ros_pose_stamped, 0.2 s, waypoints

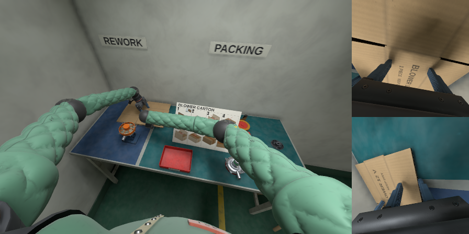R 805 246 31, 47 -5 -88, -88 9 -47, 41. L 955 346 28, -4 -34 -94, 99 -11 0, 94. Base. Head 5 46. Camera 142 11 820, 69 6 -72, 8 -100 0
right_pose: {position: {x: 0.8052, y: 0.2456, z: 0.0310}, orientation: {x: -0.649, y: 0.722, z: -0.181, w: 0.160}}
right_gripper: {position: 0.0409}
left_pose: {position: {x: 0.9548, y: 0.3458, z: 0.0279}, orientation: {x: 0.732, y: 0.658, z: -0.131, w: 0.118}}
left_gripper: {position: 0.0940}
base: {forward: 0.0000, left: 0.0000, turn_left: 0.000}
head: {pan: 0.082, tilt: 0.799}

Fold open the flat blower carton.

right_pose: {position: {x: 0.8105, y: 0.2459, z: 0.0491}, orientation: {x: -0.643, y: 0.716, z: -0.202, w: 0.181}}
right_gripper: {position: 0.0397}
left_pose: {position: {x: 0.9529, y: 0.3455, z: 0.0140}, orientation: {x: 0.732, y: 0.658, z: -0.130, w: 0.116}}
left_gripper: {position: 0.0945}
base: {forward: 0.0001, left: 0.0001, turn_left: 0.000}
